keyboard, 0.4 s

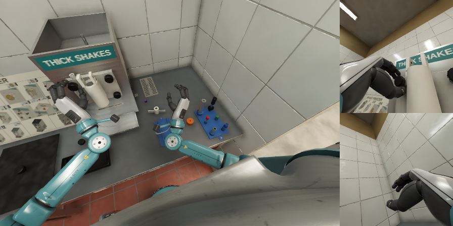R 16 409 402, -35 0 94, 72 -64 27, 35, tips 15 22 125, 24 72 126, 7 72 125. L -347 319 330, -34 0 94, 51 84 18, 34, tips 15 -22 124, 24 -72 125, 7 -71 125. Base. Camera 1344, 0 82 57, 100 0 0

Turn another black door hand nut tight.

R> x1 L> i7 l17 x1
